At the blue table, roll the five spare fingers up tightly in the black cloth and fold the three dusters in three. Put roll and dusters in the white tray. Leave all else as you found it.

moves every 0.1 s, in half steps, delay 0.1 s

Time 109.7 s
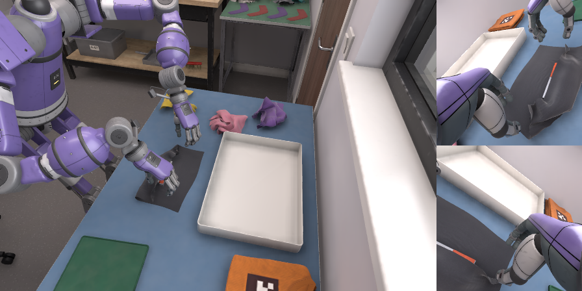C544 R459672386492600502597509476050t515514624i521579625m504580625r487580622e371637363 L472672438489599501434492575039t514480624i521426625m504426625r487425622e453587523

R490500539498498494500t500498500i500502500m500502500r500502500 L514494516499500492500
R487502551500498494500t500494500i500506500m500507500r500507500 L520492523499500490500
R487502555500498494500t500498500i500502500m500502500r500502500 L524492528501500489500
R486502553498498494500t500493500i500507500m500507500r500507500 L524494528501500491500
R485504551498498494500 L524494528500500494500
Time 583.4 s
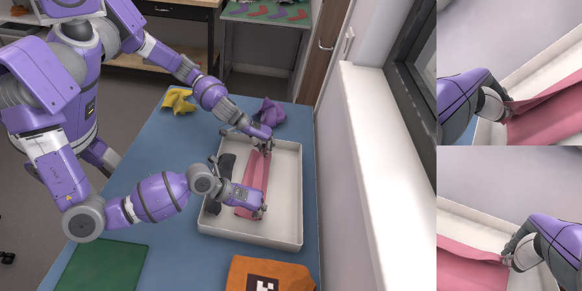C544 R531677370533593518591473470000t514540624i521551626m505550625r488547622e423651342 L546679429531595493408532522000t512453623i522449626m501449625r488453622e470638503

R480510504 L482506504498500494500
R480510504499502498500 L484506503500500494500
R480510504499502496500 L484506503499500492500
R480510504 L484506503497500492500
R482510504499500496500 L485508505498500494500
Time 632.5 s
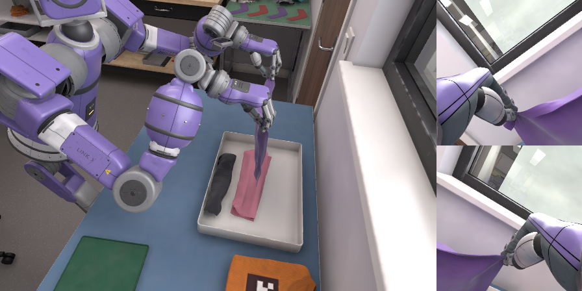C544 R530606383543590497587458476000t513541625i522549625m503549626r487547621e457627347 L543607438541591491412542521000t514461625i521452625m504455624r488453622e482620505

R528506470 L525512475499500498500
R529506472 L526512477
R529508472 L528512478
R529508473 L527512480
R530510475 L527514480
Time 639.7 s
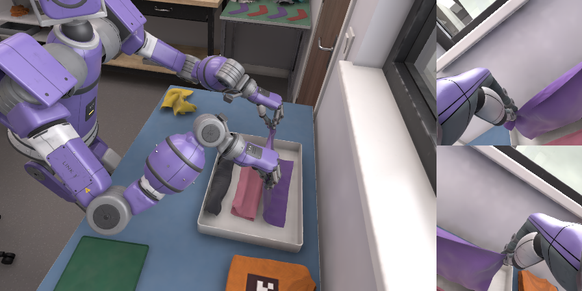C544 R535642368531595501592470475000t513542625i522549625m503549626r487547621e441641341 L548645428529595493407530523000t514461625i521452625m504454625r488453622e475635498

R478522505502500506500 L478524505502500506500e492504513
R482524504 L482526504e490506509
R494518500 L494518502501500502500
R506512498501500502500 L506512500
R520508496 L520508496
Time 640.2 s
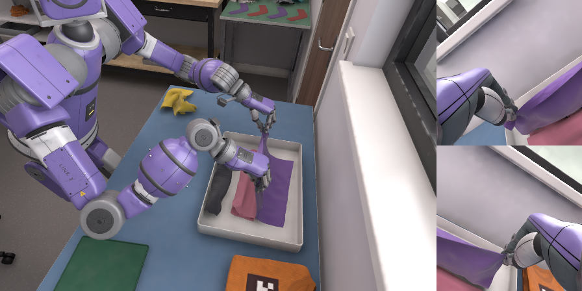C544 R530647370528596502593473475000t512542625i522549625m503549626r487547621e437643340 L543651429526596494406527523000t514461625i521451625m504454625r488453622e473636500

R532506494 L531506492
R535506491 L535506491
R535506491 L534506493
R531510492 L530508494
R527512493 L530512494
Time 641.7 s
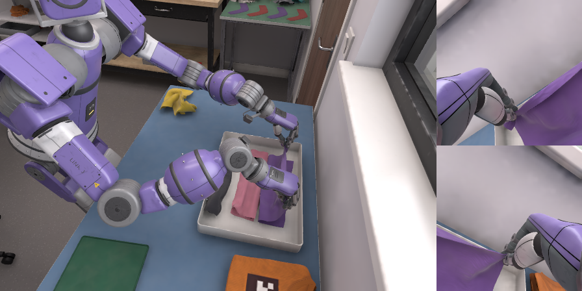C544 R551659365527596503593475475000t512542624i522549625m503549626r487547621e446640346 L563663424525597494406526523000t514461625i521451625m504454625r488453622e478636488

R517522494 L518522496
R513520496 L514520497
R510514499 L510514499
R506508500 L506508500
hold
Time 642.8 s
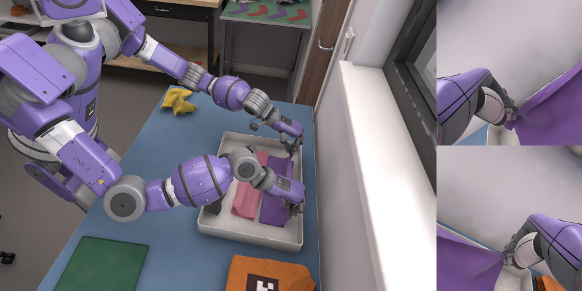C544 R556665364527596503593474475000t512542624i522549625m503549626r487547621e448639349 L568669423526596494406526523000t514461625i521451625m504454625r488453622e479636484

R515514495498498501500 L516514497501498502500
R513516496 L513516496
R509518497 L509516497
R506520498 L508516499
R502520499 L504518501
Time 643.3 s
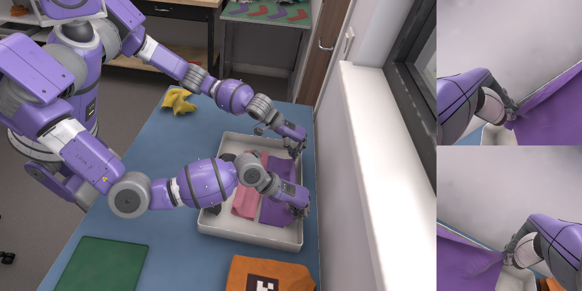C544 R559669362527596502594475476000t512542624i522549625m503549626r487547621e450638350 L572673422525597494406525522000t514461625i521451625m504454625r488453622e480635480

R496520501 L498518501
R491514503499502498500 L492512501499500498500
R484510503499502496500 L488504502499500496500
R480508504499500496500 L483502506499500496500e489506518
R476506504498500494500 L480502504499500496500e488508521
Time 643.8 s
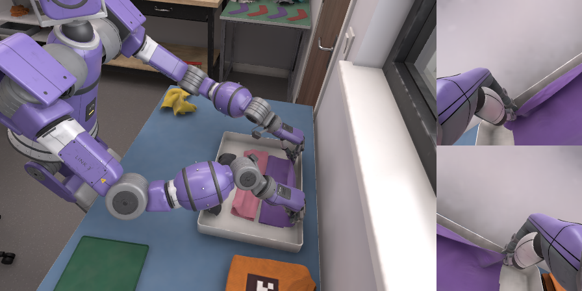C544 R557673363528596501593473475000t512542624i522549625m503549626r487547621e448640351 L570676422526596494406527522000t514461625i521451625m504454625r488453622e479637481

R477506506 L480502504498500494500
R477508506501500496500 L480506504499500496500
R478506505501500496500e477512489 L485502505499500496500
R478510505499500496500 L485504505499500496500
R480510504498500494500 L484504503498500494500
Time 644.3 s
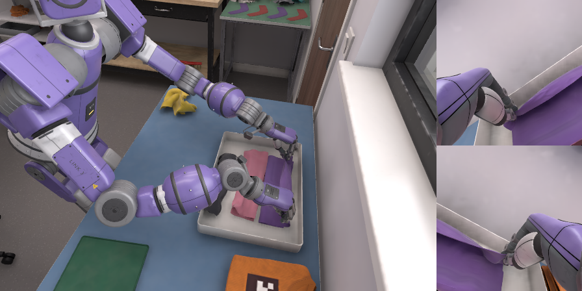C544 R551675364533595500592469475000t512542625i522549625m503549626r487547621e442645349 L566677423530595493408531522000t514461625i521451625m504454625r488453622e475640485

R480512504498500494500 L482506504
R480510504498500494500 L484504503500500494500
R480510504499500496500 L485504505500500494500
R481512506500500494500 L485506505498500494500
R483512506500502494500 L486506503498500494500
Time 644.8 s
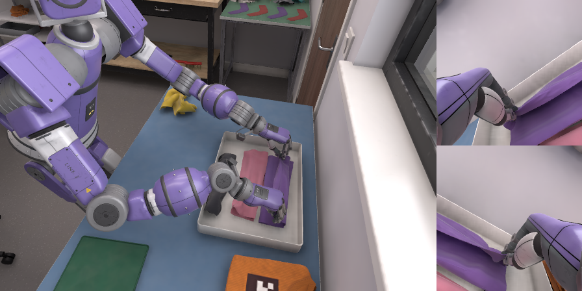C544 R546678366537593499590464476000t512542625i522549625m503549626r487547621e435649348 L561678424535593492409536522000t514461625i521452625m504454625r488453622e471643489

R482512504498502494500 L488506502498500494500
R484510503 L488506502498500494500
R490506501499500496500 L492504503
R494504502 L496502501
hold
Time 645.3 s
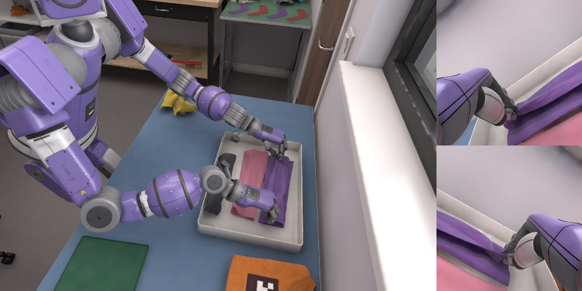C544 R542680366541591498588460475000t512542625i522549625m503549626r487547621e430652349 L559679425539592490411540522000t514461625i521452625m504454624r488453622e467646491

hold
R500500500
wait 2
L498500501499500498500
R498500501
R496500501 L496500501
R496500501499500498500 L494500502499500498500
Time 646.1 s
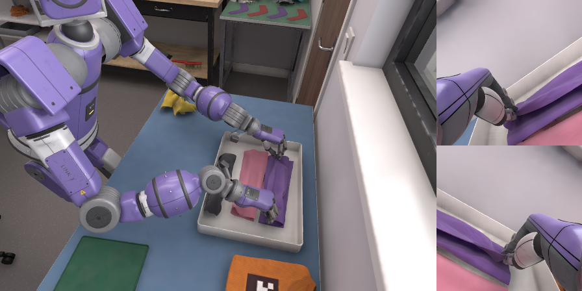C544 R542680367541591498588460475000t512542625i522549625m503549626r487547621e429652349 L558679425540591490411541521000t514461625i521452625m504454624r488453622e466646491

R494500502 L491502503501500496500
R494500502 L491500503501500496500
R494502500 L492500503499498496500
R494502500501500497500 L494500502499498496500
R494500502 L494502500499500496500
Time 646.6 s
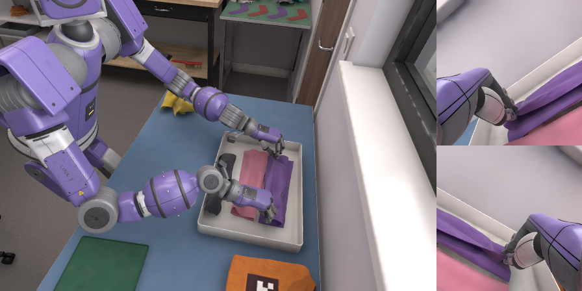C544 R541680367542591498588459475000t512542625i522549625m503549626r487547621e428653349 L556679426542590490412544521000t514461625i521452625m504455624r488453622e464648492

R496498501 L494500502499500496500
R496500501 L496500501499500496500
R496502501 L496500501499500496500
L498502501499500496500
R497500499 L498502501499500496500
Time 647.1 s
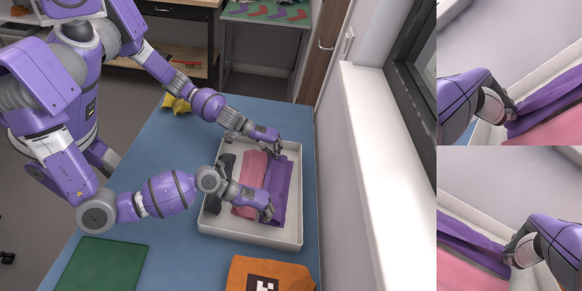C544 R540680367543590498587458475000t512542625i522549625m503549626r487547621e426654349 L555679426545588489414547520000t514461625i521452625m504455624r488453622e462649493

R498502501 L500504500499500496500
R498504501 L500506500499500496500
R498504501 L500508500
R498504501 L500506500499500498500
L500504500
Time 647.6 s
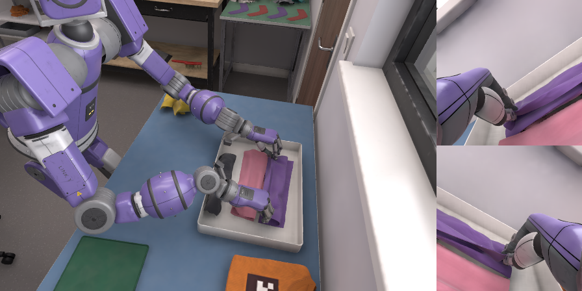C544 R539681367543590498587458475000t512542625i522549625m503549626r487547621e426654350 L555680426548587488415549520000t514461625i521452625m504455624r488453622e460650492

R500502500 L500502500499500498500
hold
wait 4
L502502499
R502500499 L504502499501500502500
hold
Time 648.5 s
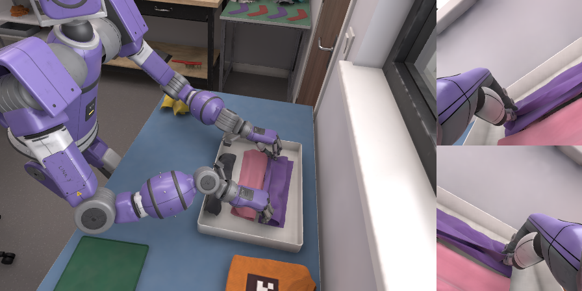C544 R539681368543590498587458475000t512542625i522549625m503549626r487547621e426654350 L555681426549586488416550520000t514461625i521452625m504455624r488453622e460651492

R504500499 L504500499501500502500
L504502499501500502500
R502500499 L506502498501500504500
R502500499
R502500499 L504500499
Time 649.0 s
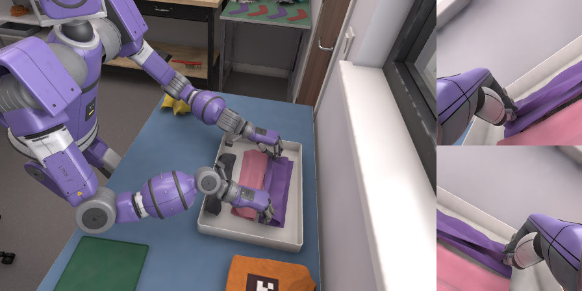C544 R540681367543590498587458475000t512542625i522549625m503549626r487547621e426654350 L556681426547588489415548521000t514461625i521452625m504455624r488453622e461650491

hold
L502500499
L502500499501500502500
Le508494506
hold
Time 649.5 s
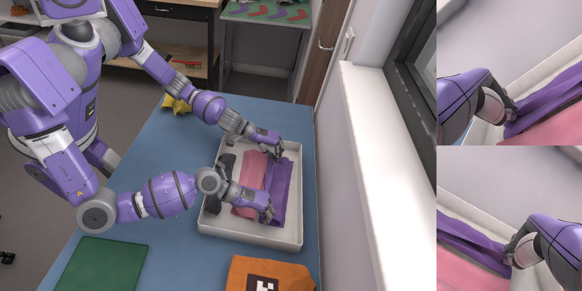C544 R540681367543590498587458475000t512542625i522549625m503549626r487547621e427654350 L557681425546588489414547521000t514461625i521452625m504455624r488453622e462649491

R502500499
hold
hold
hold
Rt508539478m503486492 Lm501510494
R498500501t506530485i497484492m502491494r500502501 L498498501t505469485i498516492m501505497r500498500
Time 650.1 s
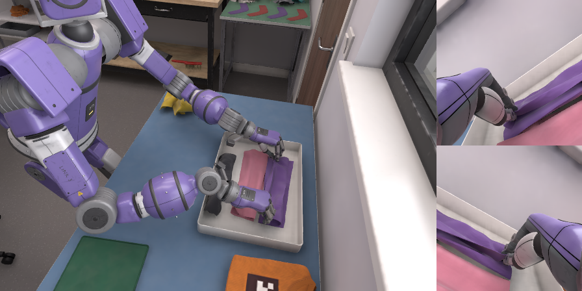C544 R540681367543590498587458475000t512542625i522549625m503549626r487547621e427654350 L557681425546588489414547521000t514461625i521452625m504455624r488453622e463649492

R498500501499500503500t504515495i499494497m502497497r500503500 L499498503501500502500t503483494i499506497m500499499r500497500
R498498501t503497499i499510501m501507499r500508500 L499498503t502501499i500492500m499489500r500489501
R498498501501500502500t502500500i499503500m501502499r500504500 L498498501501500502500t502498500i500497500m500493501r500496500
R498498501501500502500t503493500i498507499m501506498r500508500 L498498501501500504500t502504500i499492500m500491501r500493500
R498498501501500502500t502495500i499503499m500503499r500504500 L498496501m500496501r500497499
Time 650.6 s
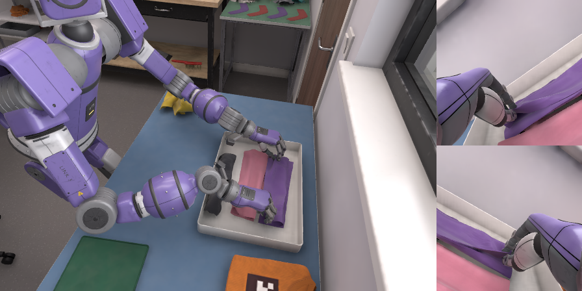C544 R540681367542591498588459475000t514541624i522555626m504554625r487553621e427654350 L557681426544589489413545521000t514461624i521446625m504446625r488445622e463648492

R498498501501500504500t501492500i499507499m500506500r500506500 L498496501501500502500t501507500i500492500m500494500r500494500
R498498501t500496500i500503500m500503501 L498498501501500504500t500502500i500498500m500499500r500498500
R498498501t499497501i500503501m500504501r500504500 L499498503t500504500i500497500m500497500r500496500
R498498501501500502500t499498500i500502501m500503500r500504500 L499498503501500502500i500499500
L496500501499500503500t500503500i500498500m500497500r500496500
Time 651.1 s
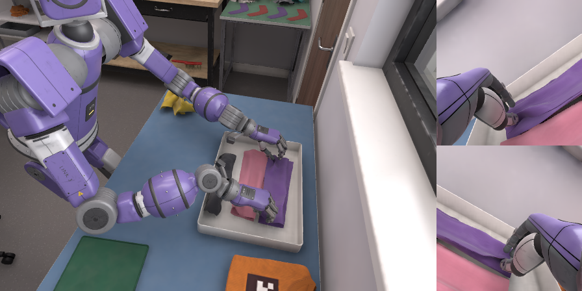C544 R539681368540592498589461475013t515533625i521561625m504561625r487561621e427654349 L556680426542590490412543522013t515467624i521439625m504439626r488439622e464648493

R498498501501500502500t500498500i500502500m500502500 L497498499499500504500
R498498501r500501500 L498498501501500504500t500502500i500498500m500497500r500498500
R498496501499500503500t500498500i500502500m500502500r500502500 Lt500502500i500498500r500498500
R498496501499500504500 L498498501501500502500t500502500i500498500m500498500
Rt500498500i500502500m500502500r500502500 L498498501501500504500t500502500i500498500m500498500r500498500
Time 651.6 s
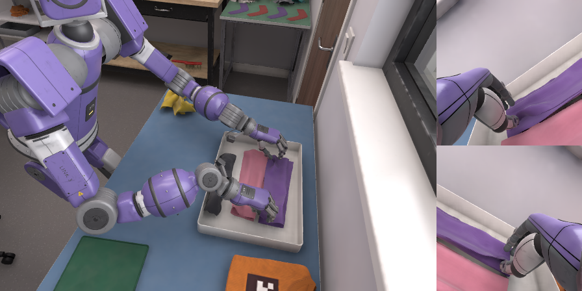C544 R538680368538593498590463475019t515530624i521564625m504564625r487564621e428653349 L555680426540591491411541522020t515470624i521436625m504435626r488435622e465647493

R497498499501500502500 L498498501t500502500
R497500499501500502500t500498500m500502500r500501500 L498498501501500502500t500502500i500498500m500498500r500498500
R498498501501500504500m500501500 L498496501501500504500
R498498501t500498500i500501500m500501500r500501500e503492491 Lt500502500i500498500
R498498501501498502500m500501500r500501500e501494491 L499498503501500502500r500499500
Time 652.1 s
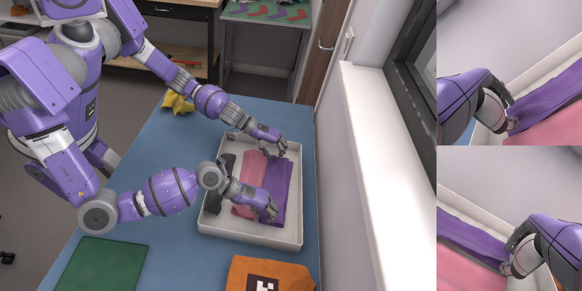C544 R538679368535594499590466475023t515528624i521565625m504566625r487566621e428653348 L555679426537593491410538522025t515473624i521433625m504433626r488432622e466646493

R497498499i500502500r500502500e501498496 L496500501499500504500m500499500r500499500
R498498501501500502500m500501500e501498497 Lt500501500i500499500r500499500
R498498501501500502500t501499500m500501500 L498496501501500502500t500501500i500499500m500498500r500499500
R498498501501500504500m500501500 L499498503501500502500t500501500r500499500
R498496501t500498500i500501500m500501500r500501500 L498498501501500504500t500502500i500499500r500499500
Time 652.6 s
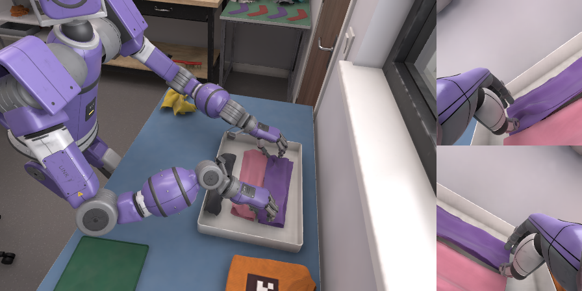C544 R537679368534594500591467475026t515526624i521567625m504567625r487568621e429652347 L554679427535593492409536522028t515475624i521431625m504431626r488431622e466645494

R498496501501500502500m500501500 L498498501501500504500t500501500r500499500
R497498499501500502500i500501500m500501500r500501500 Lt500501500i500499500m500499500r500499500
R497498499501500502500 L498496501501500502500
R500496500501500502500i500501500m500501500 L498496501501500504500
R500496500
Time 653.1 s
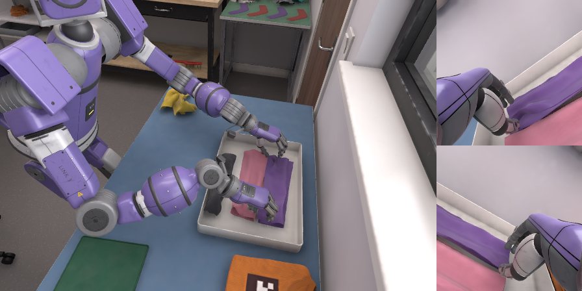C544 R536678368532595500592470475029t515525624i521569625m504569625r487569621e429651346 L554678427532594492408533522031t515476624i521430625m504430626r488430622e467645494

R498498501501500502500 L500500500501500502500t500501500
hold
L500498500
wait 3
R498496501t500499500i500501500m500501500r500501500 L498496501501500502500i500499500m500499500r500499500
R498492501501500502500t500497500i500502500m500502500r500503500 L496492501t501502500i500497500m500498500r500497500
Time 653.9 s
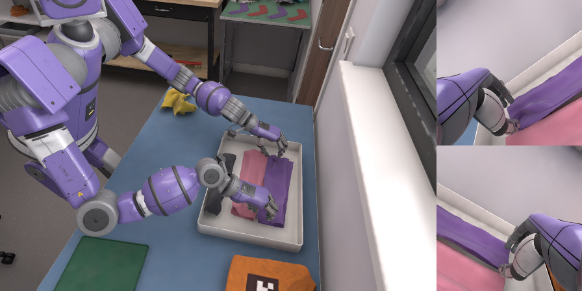C544 R536678368531595501592470475029t515525624i521569625m504569625r487569621e429651346 L553678427531595493408532523032t514477624i521430625m504430626r488430622e467644494

R496484499501498504500t500497500i500503500m500503500r500503500 L494486502499500503500
R492476501501498504500i500502500m500502500 L492480503499500504500t500502500m500498500
R489472499501500504500t500497500i500503500m500503500r500503500 L491472503501500504500t500503500i500498500m500498500r500498500
R487470500501500504500m500502500r500502500 L487470506501500504500t500502500
R486470503r500502500 L487470506501500504500
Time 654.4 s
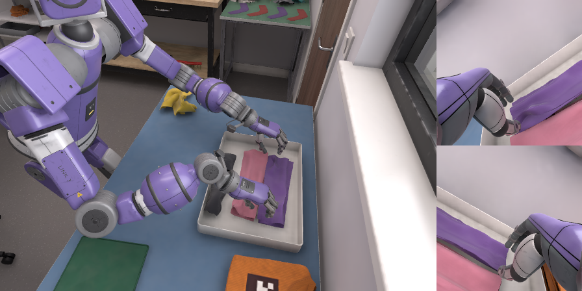C544 R534673368528596502593473475036t515522624i521573626m504573625r487573622e430650345 L552673427528596493407529523037t515479624i521427625m504427626r487426622e468643495

R486470503 L485470507
R485472501 L484472508501500502500
R483472499 L482474508
R484474501 L482474508501500502500e504488518
R484474501 L480474509
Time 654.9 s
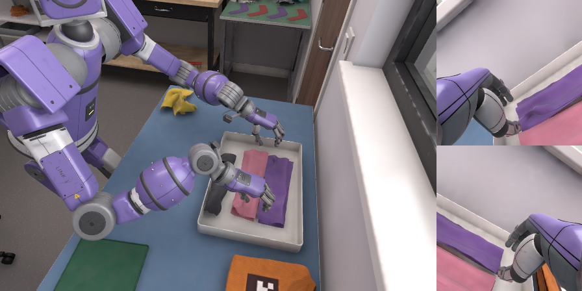C544 R530665368527596502593474475039t515520624i521574626m504574625r487575622e429649342 L547666430526596494406527523039t515480624i521426625m504426626r487425622e468641499

R484476501 L480474511501500502500
R482476502 L478476511
R482480502 L480480509
R484482501 L480482509
R489488499 L485488507
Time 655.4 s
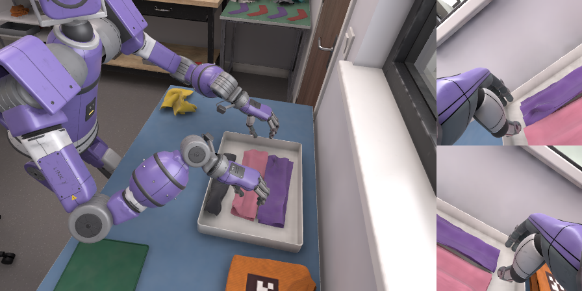C544 R526659369527596502593474475039t515520624i521574626m504574625r487575622e428649341 L542659432525597494406526523039t515480624i521426625m504426626r487425622e468639503

R494492500 L491492505
hold
L500500500
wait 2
B499501500
B498503500
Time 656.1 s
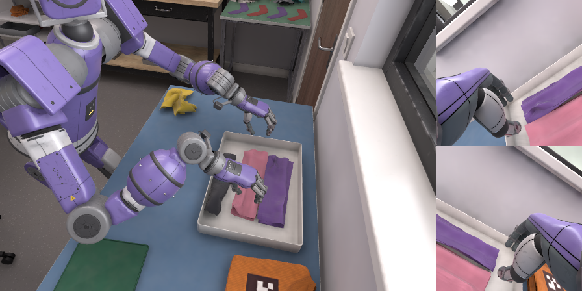C544 R524657369527596502593474475039t515520624i521574626m504574625r487575622e428648340 L540657433525597494406526523039t515480624i521426625m504426626r487425622e468639505

B495506500
B492510500
B489514500
B486517501
B484519501
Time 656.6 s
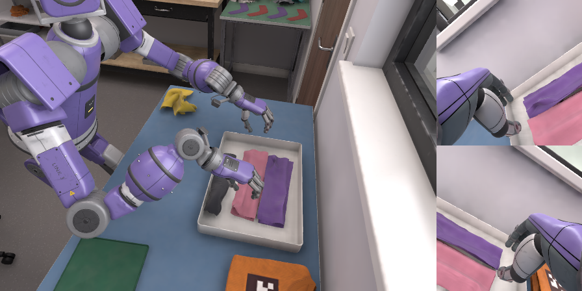C544 R522657373527596502593474475039t515520624i521574626m504574625r487575622e426648345 L537657438525597494406526523039t515480624i521426625m504426626r487425622e465639509

B482522500
B479525500
B477528501
B475530501
B474532500
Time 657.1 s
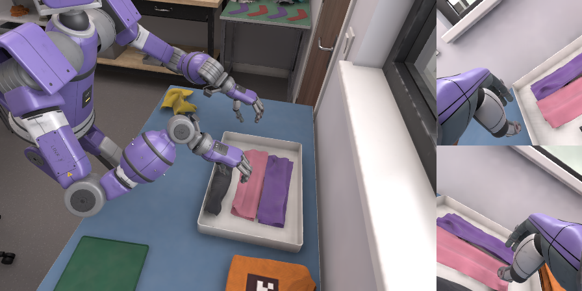C544 R515657388527596502593474475039t515520624i521574626m504574625r487575622e419648359 L530657453525597494406526523039t515480624i521426625m504426626r487425622e458639524

B472534500
B471536501
B470537501
B469538501
B467539501
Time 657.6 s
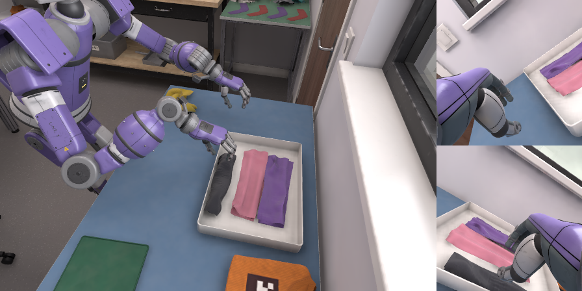C544 R504657410527596502593474476039t515520624i521574626m504574625r487575622e408648381 L520657474525597494406526522039t515480624i521426625m504426626r487425622e447639545

B467539501
B467540501
B468539501
B468540501
B468540500
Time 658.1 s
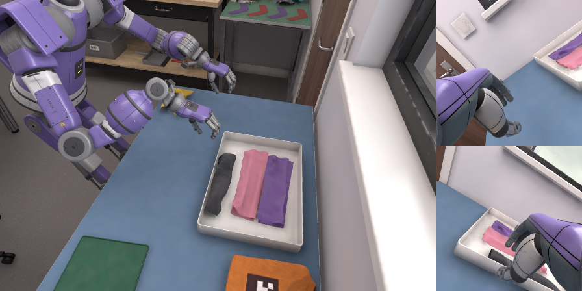C544 R492657435527596502594474476039t515520624i521574626m504574625r487575622e396648405 L507657499525597494406526522039t515480624i521426625m504426626r487425622e435639570

B468538500
B469536501
B471535501
B473534501
B474532500
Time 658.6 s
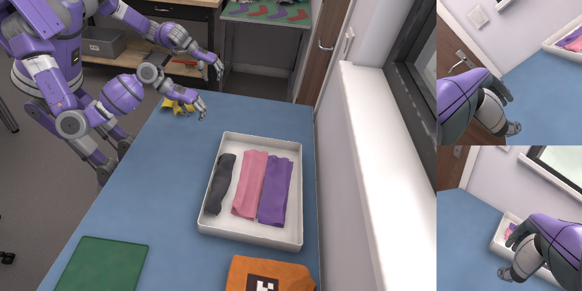C544 R480657458527596502594474476039t515520624i521574626m504574625r487575622e385648429 L495657523525597494406526522039t515480624i521426625m504426626r487425622e423639593

B475530501
B478527501
B480525501
B482522500
B485518500
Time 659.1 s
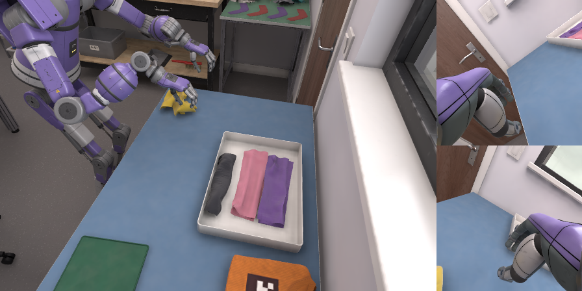C544 R472657476527596502594474476039t515520624i521574626m504574625r487575622e376648447 L486657541525597494406526522039t515480624i521426625m504426626r487425622e414639612

B487515500
B490512500
B493509500
B496505500
hold
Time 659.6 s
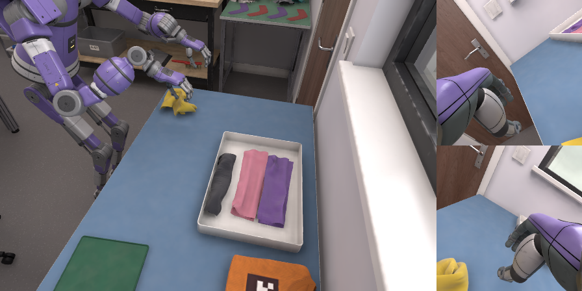C544 R467657486527596502594474476039t515520624i521574626m504574625r487575622e371648455 L482657550525597494406526522039t515480624i521426625m504426626r487425622e409639620

hold
hold
hold
hold
hold
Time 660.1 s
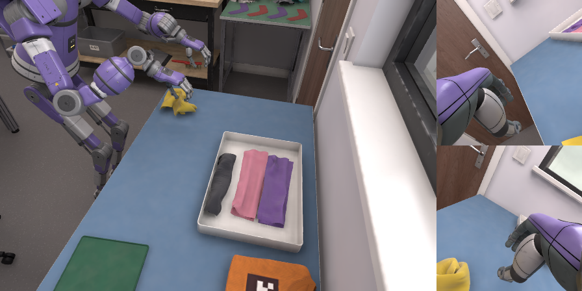C544 R467657486527596502594474476039t515520624i521574626m504574625r487575622e371648456 L482657550525597494406526522039t515480624i521426625m504426626r487425622e409639621

hold
R498500501 L500500500500502500500
R496502501 L499500498501504502500
R492504501 L499502496501508502500
R488504502 L498502494501512502500t500501500i500499500m500499500r500499500
R484504503501498502500 L498502494501516504500
